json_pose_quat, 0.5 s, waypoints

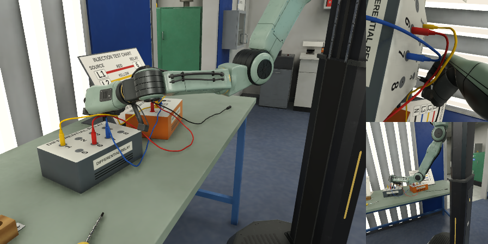R 731 53 130, 10 -85 -52, 99 6 9, 0, tips 22 44 128, 25 67 130, 8 54 75, -13 52 68. Base. Camera 584 905 400, -11 -93 -34, -99 12 0
{"arm": {"position": [0.731, 0.053, 0.130], "rotation": [0.383, 0.611, 0.620, -0.309], "gripper": 0.000, "thumb": [0.022, 0.044, 0.128], "index": [0.025, 0.067, 0.130], "middle": [0.008, 0.054, 0.075], "ring": [-0.013, 0.052, 0.068]}, "base": [0.000, 0.000, 0.000]}

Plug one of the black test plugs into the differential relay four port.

{"arm": {"position": [0.730, 0.055, 0.117], "rotation": [0.383, 0.611, 0.619, -0.310], "gripper": 0.001, "thumb": [0.025, 0.065, 0.116], "index": [0.029, 0.046, 0.117], "ring": [-0.013, 0.051, 0.068]}}
